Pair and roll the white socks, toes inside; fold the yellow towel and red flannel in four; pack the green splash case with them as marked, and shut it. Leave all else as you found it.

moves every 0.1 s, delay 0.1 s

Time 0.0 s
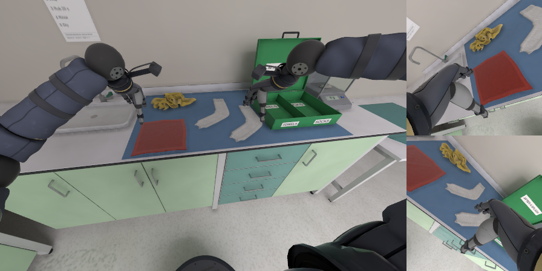C542 R546564358500600500474500596096t515488623i521606624m504606625r487607622l472604602e612506280 L441565357500600500526500404096t515512623i521394624m504394625r487393622l472396602e394551283 E485542

hold
R500497500 L500497500
R500491500e500491500 L500491500e500491500
R500483500e500482500 L500483500e500483500
R500477499e500478500 L500477499e500478500
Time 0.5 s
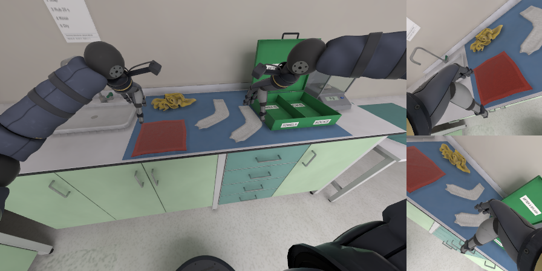C542 R546564358500600500474500596096t515488623i521606624m504606625r487607622l472604602e612507279 L441565357500600500526500404096t515512623i521394624m504394625r487393622l472396602e394552282 E485542

R500473499e500478499 L500474499e501476501
R500475500e500479499 L500475500e501477500
R500480500e500480500 L500480500e500480500
R500482500e500480500 L500482500e500481500
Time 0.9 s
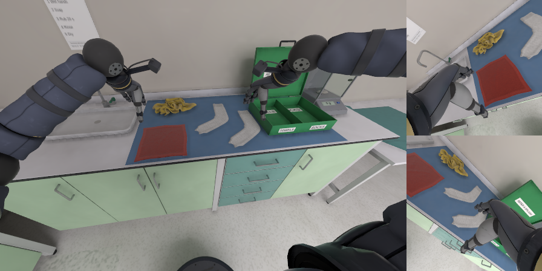C542 R546562358500600500474500596096t515488623i521606624m504606625r487607622l472604602e612506279 L441563357500600500526500404096t515512623i521394624m504394625r487393622l472396602e394551283 E485542

R500484500e500480501 L500483500e499482499
R500489500e500483501 L500488499e499486499
Re500492501
hold
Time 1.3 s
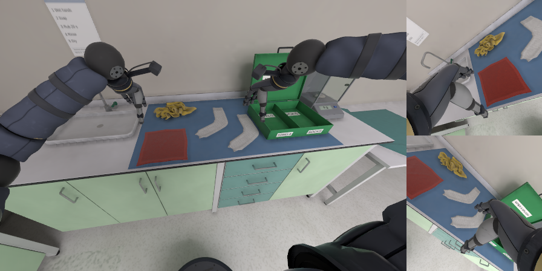C542 R546564358500600500474500596096t515488623i521606624m504606625r487607622l472604602e612506280 L442565357500600500526500404096t515512623i521394624m504394625r487393622l472396602e394551283 E485542

hold
R500498500
L500499500
B500500498
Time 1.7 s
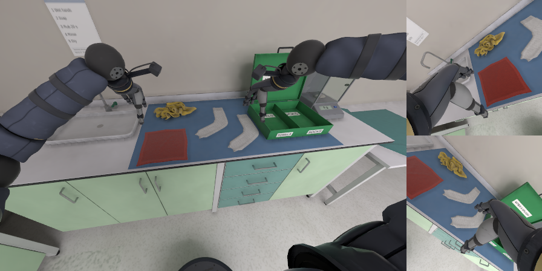C542 R546564358500600500474500596096t515488623i521606624m504606625r487607622l472604602e612505279 L441565357500600500526500404096t515512623i521394624m504394625r487393622l472396602e394551282 E485542

B500500491
B500500479
B500500466
B500500455
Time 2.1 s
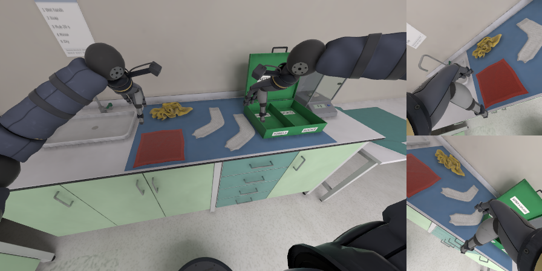C542 R547564358500600500474500596096t515488623i521606624m504606625r487607622l472604602e611505281 L442565357500600500526500404096t515512623i521394624m504394625r487393622l472396602e394551281 E485542

R503500499 L503499500 B500500446
B500500438
R501500499 L501500500 B500500431
L501500500 B500500426
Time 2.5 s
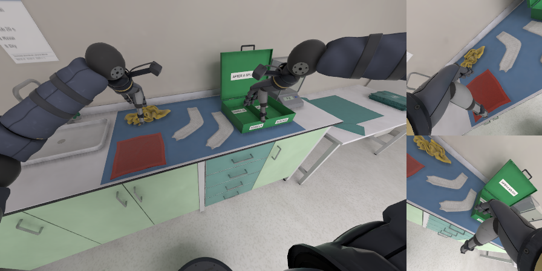C542 R547564358500600500474500596096t515488623i521606624m504606625r487607622l472604602e610506282 L442565357500600500526500404096t515512623i521394624m504394625r487393622l472396602e392551280 E485542

B500500424
B500500424
B500500426
R500499499 B500500429
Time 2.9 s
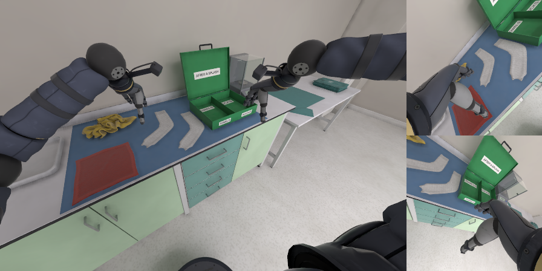C542 R547564358500600500474500596096t515488623i521606624m504606625r487607622l472604602e610506282 L442565357500600500526500404096t515512623i521394624m504394625r487393622l472396602e392551280 E485542

B500500435
B500500442
R499500500 B500500451
B500500462
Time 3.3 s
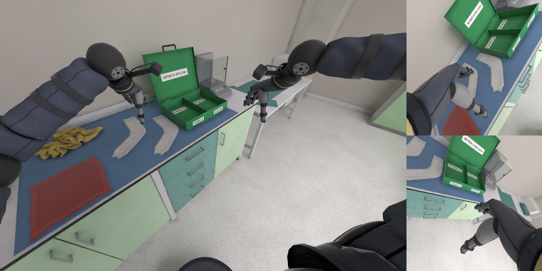C542 R547564358500600500474500596096t515488623i521606624m504606625r487607622l472604602e611506281 L442565357500600500526500404096t515512623i521394624m504394625r487393622l472396602e393551281 E485542

R498499500 L498500499 B500500473
B500500485
R497500500 L497500499 B502500495
B510500501
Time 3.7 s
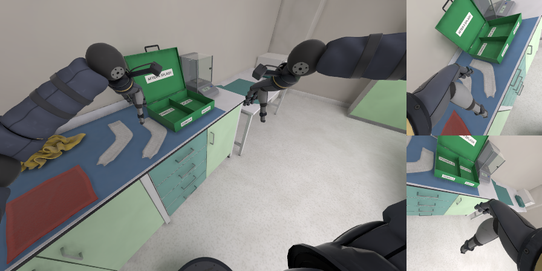C542 R547564358500600500474500596096t515488623i521606624m504606625r487607622l472604602e612506279 L442565357500600500526500404096t515512623i521394624m504394625r487393622l472396602e394551283 E485542

B521500501
B532500500
B543500499
B552500499
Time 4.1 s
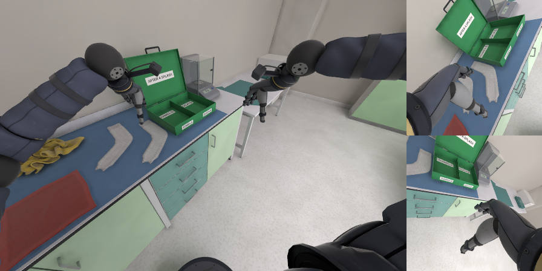C542 R546564358500600500474500596096t515488623i521606624m504606625r487607622l472604602e612505278 L441565357500600500526500404096t515512623i521394624m504394625r487393622l472396602e394551281 E485542

B558500499
B562500499
B564500498
B565500498
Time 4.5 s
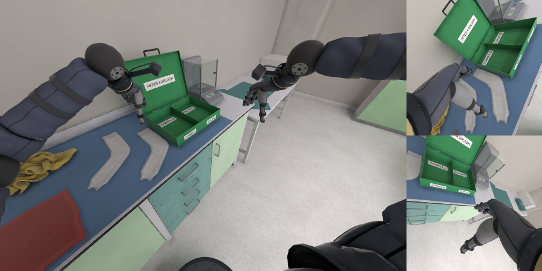C542 R546564358500600500474500596096t515488623i521606624m504606625r487607622l472604602e613505276 L441565357500600500526500404096t515512623i521394624m504394625r487393622l472396602e395551279 E485542

B563500499
B558500499
R500499499 B552500499
B544500499
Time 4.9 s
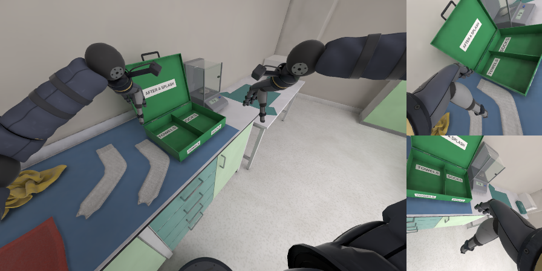C543 R546565358500600500474500596096t515488623i521606624m504606625r487607622l472604602e613505276 L442566357500600500526500404096t515512623i521394624m504394625r487393622l472396602e395551279 E485542

B534500499
B523500499
B512500500
B503500504
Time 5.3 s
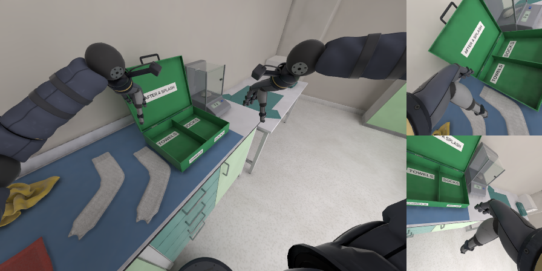C543 R546565358500600500474500596096t515488623i521606624m504606625r487607622l472604602e612505278 L442566357500600499526499404096t515512623i521394624m504394625r487393622l472396602e395551281 E485542

B500500513
B499500527
L497500500 B500500540
R496501502 B500500552
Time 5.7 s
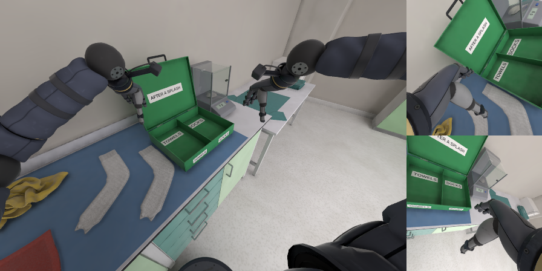C542 R546564358500600500474500596096t515488623i521606624m504606625r487607622l472604602e612505278 L441565357500600500526500404096t515512623i521394624m504394625r487393622l472396602e394551285 E485542

B500500560
L498500499 B500500567
R499498498 L499499497 B500500572
B500500575
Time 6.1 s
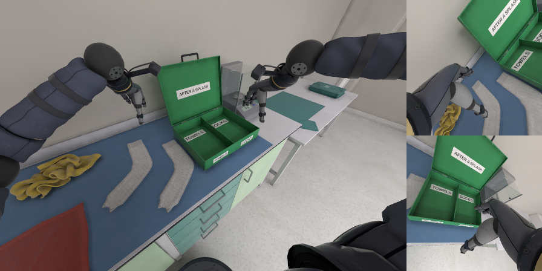C542 R546564358500600500474500596096t515488623i521606624m504606625r487607622l472604602e613505276 L441565357500600500526500404096t515512623i521394624m504394625r487393622l472396602e396551285 E485542

B500500574
B500500572
B500500568
B500500561
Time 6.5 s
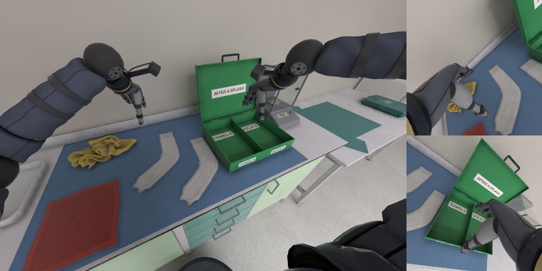C542 R546564358500600500474500596096t515488623i521606624m504606625r487607622l472604602e613505277 L441565356500600500526500404096t515512623i521394624m504394625r487393622l472396602e396551285 E485542

B500500551
R502500499 B500500541
L502500500 B500500529
B500500516
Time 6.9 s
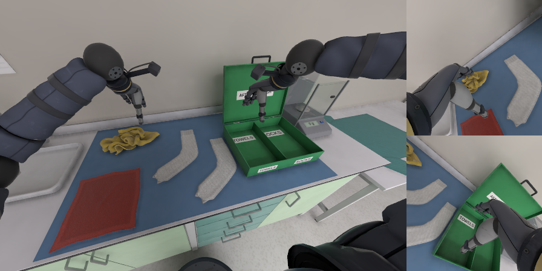C542 R546564358500600500474500596096t515488623i521606624m504606625r487607622l472604602e612505280 L441565357500600500526500404096t515512623i521394624m504394625r487393622l472396602e394551282 E485542

R503500500 L503500501
hold
hold
hold
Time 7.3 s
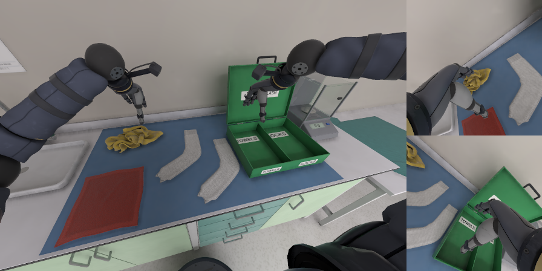C542 R546564358500600500474500596096t515488623i521606624m504606625r487607622l472604602e611505280 L441565357500600500526500404096t515512623i521394624m504394625r487393622l472396602e394551283 E485542

hold
E501500
E513501
E530503
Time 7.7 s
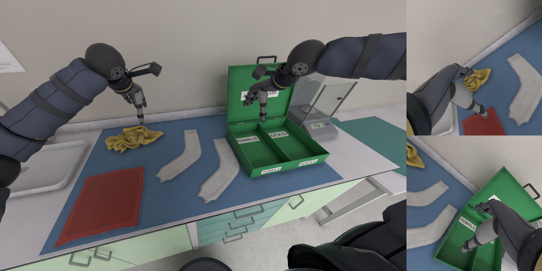C542 R547564358500600500474500597096t515488623i521606624m504606625r487607622l472604602e612505279 L442565357500600500526500403096t515512623i521394624m504394625r487393622l472396602e394551283 E485542

E542505
E535504
hold
hold
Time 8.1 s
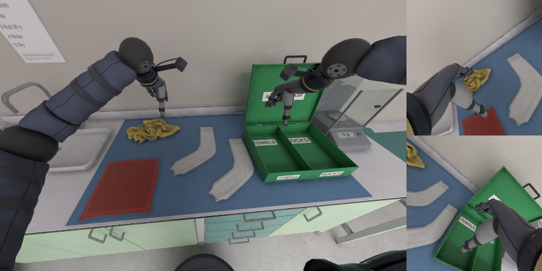C543 R566564349500600500488500599096t515488623i521606624m504606625r487607622l472604602e618505262 L462565364500600500511500401096t515512623i521394624m504394625r487393622l472396602e404551298 E493543

hold
hold
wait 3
R502500500
R507499500501502500500
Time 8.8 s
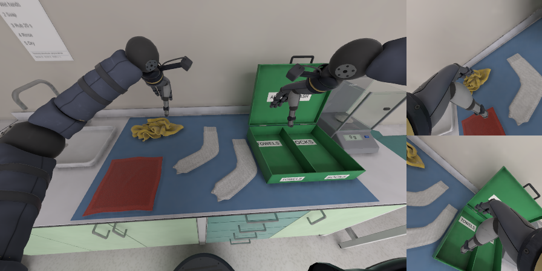C543 R568564348500600500490500600096t515488623i521606624m504606625r487607622l472604602e619505260 L464565365500600500510500400096t515512623i521394624m504394625r487393622l472396602e405550300 E494543

R516499500501504501500
R524500500501505501500
R532501499502507501500
R537504498502509502500
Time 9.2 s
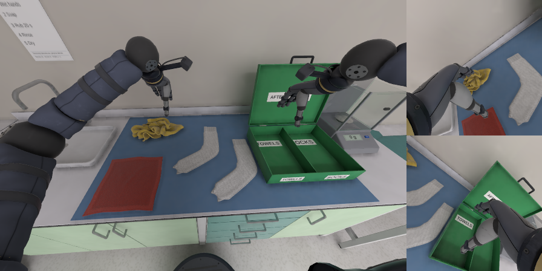C543 R576564349499600502496498600096t515488623i521606624m504606625r487607622l472604602e622508257 L464565365500600500510500400096t515512623i521394624m504394625r487393622l472396602e405551300 E494543

R541507497502510502500
R542512497501510503500
R539519496500510504500
R533525497500509504500e515543490
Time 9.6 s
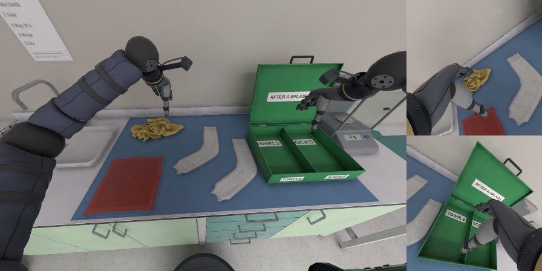C543 R594568347494600505512496599096t515488623i521606624m504606625r487607622l472604602e630520250 L464565365500600500510500400096t515512623i521394624m504394625r487393622l472396602e405551300 E494543

R525530499499507505500e512547496
R515535502498506505500e509552502
R503538506497504505500e504553510
R489538510497501504500e499552519
